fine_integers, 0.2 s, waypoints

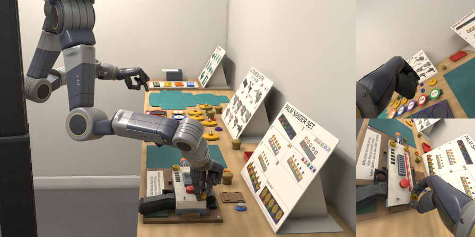R 394 -422 62, 0 -1 -100, 73 68 0, 16, tips 15 30 124, 24 60 125, 6 62 125, -11 43 56, -22 42 51. L 408 276 221, 62 -16 -76, -74 20 -65, 0, tips 21 -44 80, 17 -48 124, 6 -44 74, -10 -40 66, -22 -39 59. Base. Camera -38 -1517 614, 30 91 -27, 95 -31 1
39397,-42164,6200,12538,28733,-80,1603,1497,3002,12392,2377,6011,12511,599,6199,12457,-1054,4266,5612,-2211,4158,5114,40753,27556,22061,-15860,20718,-7539,0,2127,-4439,8024,1720,-4785,12436,602,-4367,7436,-982,-4010,6590,-2238,-3862,5947,0,0,0

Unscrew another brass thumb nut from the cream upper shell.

39446,-42241,6230,4686,31081,-52,170,1497,3402,12292,2377,5811,12511,600,6099,12457,-1072,4285,5594,-2168,4166,5121,40810,27577,22028,-15878,20724,-7530,0,2090,-4426,8078,1722,-4831,12462,624,-4367,7452,-979,-4011,6581,-2238,-3869,5974,-6,-1,2
